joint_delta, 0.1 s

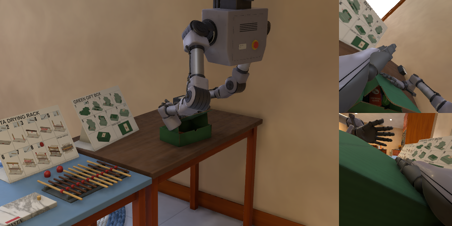R joints 15 -4 57 63 -91 -73, 360 -18 849, -46 49 -74, 32 87 38, 28, tips 53 105 75, 30 143 97, 5 154 102, -20 143 99, -44 122 86. L joints -43 26 117 136 -33 -30, 252 134 1028, 20 -98 -2, -98 -20 3, 28, tips 55 -104 74, 30 -143 97, 5 -151 105, -20 -145 97, -44 -122 86. Torso joints 624. Base. Camera -1565 1703 1707, 74 -61 -28, -64 -77 0

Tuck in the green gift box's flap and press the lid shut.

R499500498498499502499t501500500i500500501m500499500r500498503l500500500 L484514510516486482501t500500500i500500500m500497496l500500500 B500500500
